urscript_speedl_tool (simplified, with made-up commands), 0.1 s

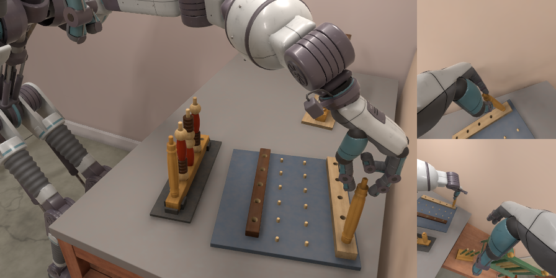R -195 115 422, 0 100 0, 89 0 -46, 119, tips 21 -14 152, 30 130 154, 6 130 155. L 279 443 492, 0 100 0, -97 0 26, 9, tips 22 -37 153, 24 -79 155, 9 -54 93. Base. Camera 627, 0 57 82, 100 0 0

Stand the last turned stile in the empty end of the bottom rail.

right: speedl(in_tool([0.000, 0.000, 0.000, 0.00, 0.00, 0.00]), a=5)
right: rq_move(0)
right: set_thumb([0.000, 0.000, 0.000])
right: set_index([0.000, 0.000, 0.000])
right: set_middle([0.000, 0.000, 0.000])
left: speedl(in_tool([0.000, 0.000, 0.000, 0.00, 0.00, 0.00]), a=5)
left: rq_move(246)
left: set_thumb([0.001, -0.022, 0.000])
left: set_index([-0.001, 0.013, 0.000])
left: set_middle([0.000, 0.000, 0.000])
set_base([0.000, 0.000, 0.00])
